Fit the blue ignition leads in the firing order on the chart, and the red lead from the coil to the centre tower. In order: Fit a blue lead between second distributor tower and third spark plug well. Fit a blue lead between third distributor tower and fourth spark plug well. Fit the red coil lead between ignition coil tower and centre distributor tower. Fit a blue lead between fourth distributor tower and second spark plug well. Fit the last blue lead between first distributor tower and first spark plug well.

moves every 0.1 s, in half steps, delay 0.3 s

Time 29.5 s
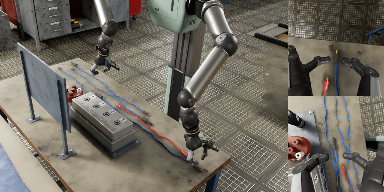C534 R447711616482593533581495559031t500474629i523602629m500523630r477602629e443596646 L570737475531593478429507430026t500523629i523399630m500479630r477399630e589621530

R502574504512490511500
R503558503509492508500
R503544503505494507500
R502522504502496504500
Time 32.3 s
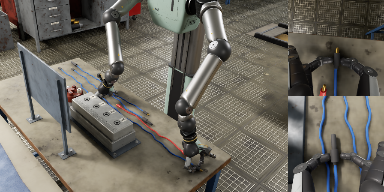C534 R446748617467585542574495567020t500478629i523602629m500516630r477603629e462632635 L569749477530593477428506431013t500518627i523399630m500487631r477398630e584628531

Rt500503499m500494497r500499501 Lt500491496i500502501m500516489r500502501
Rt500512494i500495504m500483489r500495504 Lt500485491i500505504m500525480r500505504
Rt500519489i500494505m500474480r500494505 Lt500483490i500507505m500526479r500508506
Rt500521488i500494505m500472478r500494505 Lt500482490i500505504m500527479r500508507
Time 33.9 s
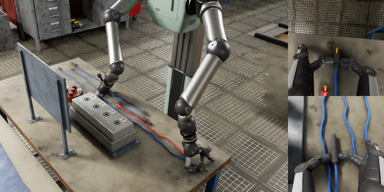C534 R446747617468585542574494567013t500481629i523582644m500512631r477598633e462632635 L570748478531593479428508431008t500515628i523417643m500490630r477403634e583628531

R510444495t500515492i500493503m500477485r500493505 L491444513t500487492i500496498m500523484r500506504
R512444492t500511494m500482489r500493504 L490442515t500490495i500498498m500518489r500507504
R511454491i500498501r500495503 L491450513t500493496i500497498m500515491r500504503
R508462494i500501499 L492462512r500502501
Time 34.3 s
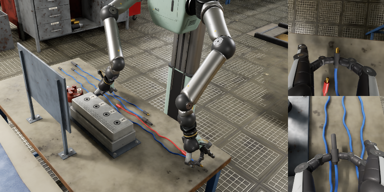C534 R447739615468585542574495567013t500482629i523577645m500512632r477590639e458625635 L568740479531593478428507431008t500515628i523416643m500490630r477412640e589622530

R504478498i500502499r500496502 L496480507t500492496i500502501r500501500
R502492501 L499492504i500502501r500499499
Lr500501500
Ri500502499r500498501 Li500502501r500503501
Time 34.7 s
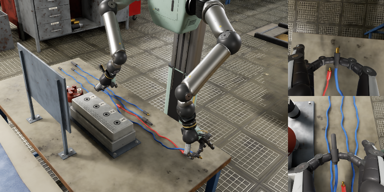C534 R449731614468585542574495567013t500481629i523575646m500512632r477585642e457619634 L567732481530593478428507431008t500516628i523414642m500490631r477416643e592617530

hold
Lr500504502
hold
L500496506
hold
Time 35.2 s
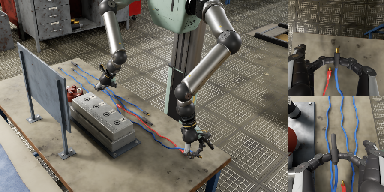C534 R449731614468585542574495567013t500481629i523577645m500512632r477581644e457620634 L567732480531593478428507431008t500516628i523417643m500490631r477420645e592617530

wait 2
Ri500513493r500513492
Ri500519489r500517489
Ri500518488r500516489
Ri500515489r500512490
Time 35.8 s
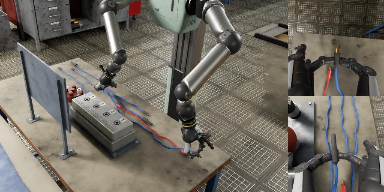C534 R449731614468585542574495567013t500481629i523580644m500512632r477584643e457620634 L567732481531593478428507431008t500516628i523417643m500490631r477421645e592617530

Ri500510492
hold
hold
hold
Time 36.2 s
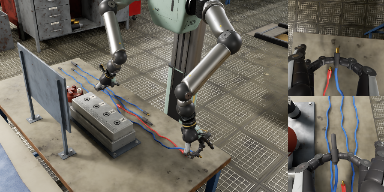C534 R449731614468585542574495567013t500481629i523601630m500512632r477601630e457620634 L567732481531593478428507431008t500516628i523417643m500490631r477421645e592617530

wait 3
R499498504
hold
Lt500492495i500501500m500514492r500501500
hold
Li500502501
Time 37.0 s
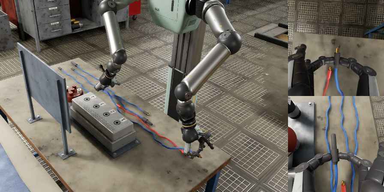C534 R449731614468585542574495567013t500481629i523603628m500512632r477603628e457619634 L567732481531593478428507431008t500516628i523417643m500490631r477421645e592617530

R500496503 L497494503i500503501
R493484505494506498500 L492482503500496503500
R485468505490510496500e470458516 L483466504502492507500
R473454506487516494500e461440524 L476450506503488508500
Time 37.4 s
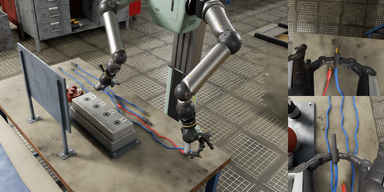C534 R449731614468585542574495567013t500481629i523603628m500512632r477603628e457619634 L567732481531593478428507431008t500516628i523419644m500490631r477422645e592617530

R469444508482520493500e446440538 L472440508505486510500
R467434508479522490500e433440558 L465430507505484512500
R461426508475524489500e433438574 L459422507505482515500
R458424509475526489500e439444579 L459420507507480517500e497468500
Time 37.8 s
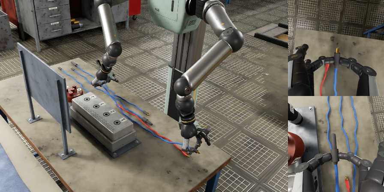C534 R444722614475590537581498559013t500481629i523603628m500512632r477603628e447608641 L562722481527595482434505425008t500516628i523422645m500490631r477422645e594613529

R458424509475528489500e445454582 L459422507507478517500t500491495i500501500m500515491
R458430506475528489500e454460580 L455428506507478517500i500501501
R459442507477528490500e478480544 L457438507507478517500t500492495m500514492e486466498
R458444503475528492500e468478576 L454442507505476518500e484462500
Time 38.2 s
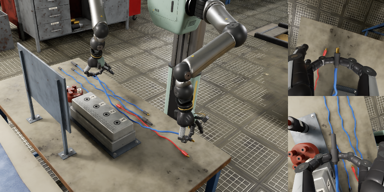C534 R435706615488597523591501542013t500481629i523603628m500512632r477603628e433595659 L552706482517598490445500416008t500516628i523422645m500490631r477422645e595606529

R458450503474528493500 L452448506505474518500e484468500
R458460503476530495500 L451458510505474518500e484478500
R457470500477530496500 L448466511504472520500e487488499
R460482497479530497500 L450480509506470521500
